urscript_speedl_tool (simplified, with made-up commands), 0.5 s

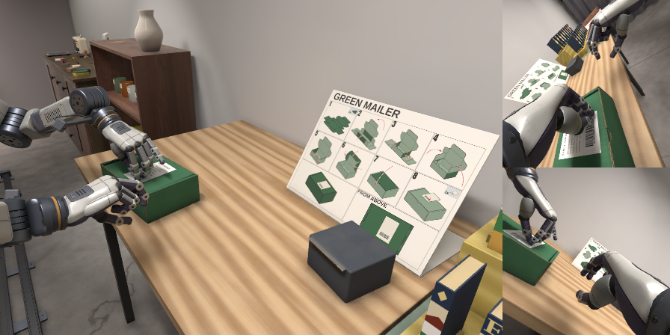R -242 386 592, 50 74 45, 54 -67 50, 30, tips 15 24 124, 24 69 125, 6 70 125, -10 40 66, -21 39 60. L -287 399 772, 24 97 -5, -78 23 58, 0, tips 13 -44 122, 23 -51 125, 3 -51 126, -13 -51 121, -28 -104 102. Base. Camera 1293, 0 44 90, 100 0 0

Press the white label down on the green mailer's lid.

right: speedl(in_tool([0.000, 0.000, 0.000, 0.00, 0.00, 0.00]), a=5)
right: rq_move(175)
right: set_thumb([0.000, 0.000, 0.000])
right: set_index([0.000, 0.000, 0.000])
right: set_middle([0.000, 0.000, 0.000])
right: set_ring([0.000, 0.000, 0.000])
right: set_little([0.000, 0.000, 0.000])
left: speedl(in_tool([-0.043, 0.017, -0.057, 0.00, 0.00, 0.00]), a=5)
left: rq_move(255)
left: set_thumb([0.000, 0.000, 0.000])
left: set_index([0.000, 0.000, 0.000])
left: set_middle([0.000, 0.000, 0.000])
left: set_ring([0.000, 0.000, 0.000])
left: set_little([0.000, 0.000, 0.000])
set_base([0.000, 0.000, 0.000])
